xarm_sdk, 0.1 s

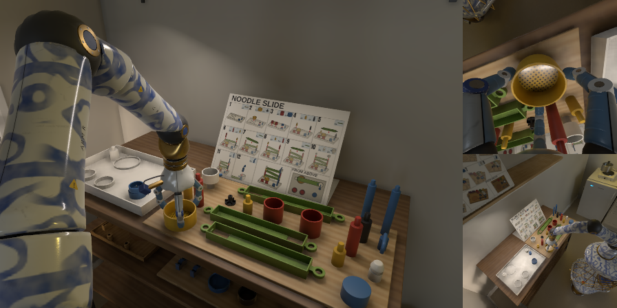R 577 65 50, 10 4 -99, 93 35 11, 83, tips 0 -52 147, 43 24 146, -42 23 146. Base. Camera -61 -200 554, 88 17 -44, 19 -98 0
arm.set_servo_cartesian([576.6, 64.7, 49.9, 173.9, 0.0, 110.5])
arm.set_gripper_position(498)
arm.move_thumb(0.0, -51.9, 146.8)
arm.move_index(43.2, 24.3, 146.5)
arm.move_middle(-41.6, 22.9, 146.5)
base.move(0.0, 0.0, 0.0)

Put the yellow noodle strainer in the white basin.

arm.set_servo_cartesian([576.7, 64.8, 67.6, 173.9, 0.0, 110.5])
arm.set_gripper_position(408)
arm.move_thumb(0.0, -37.0, 145.6)
arm.move_index(21.7, 12.7, 142.5)
arm.move_middle(-20.7, 12.3, 142.5)
